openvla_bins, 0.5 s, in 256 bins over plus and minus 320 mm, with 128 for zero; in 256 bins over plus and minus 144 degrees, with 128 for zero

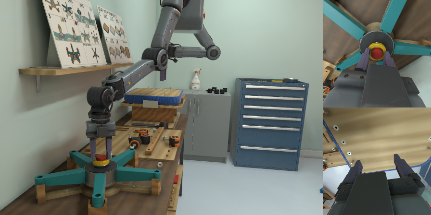R 9 -203 1889, -3 98 19, 15 -19 97, 94. L -215 168 944, -3 98 19, -93 4 -37, 42. Base. Camera 474, 3 -98 -19

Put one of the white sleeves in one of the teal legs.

128 128 128 128 128 128 255 130 117 133 128 137 130 104 128 128 128
